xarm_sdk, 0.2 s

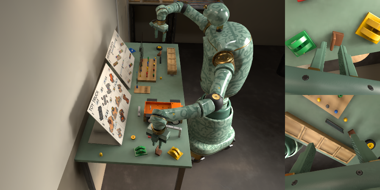R 483 -235 222, 1 0 -100, 73 -68 1, 71. L 468 658 70, 0 1 -100, -91 42 0, 25. Base. Camera 486 1338 1017, 6 -75 -66, -100 -8 0
right.set_servo_cartesian([483.4, -234.9, 222.2, 179.4, -0.2, 46.8])
right.set_gripper_position(546)
left.set_servo_cartesian([467.7, 657.5, 70.2, 180.0, 0.3, -115.0])
left.set_gripper_position(189)
base.move(0.0, 0.0, 0.0)

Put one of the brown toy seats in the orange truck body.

right.set_servo_cartesian([483.6, -234.8, 222.1, 179.4, -0.2, 46.8])
left.set_servo_cartesian([468.3, 656.7, 44.5, 180.2, -0.1, -115.0])
base.move(-0.1, -0.1, 0.0)
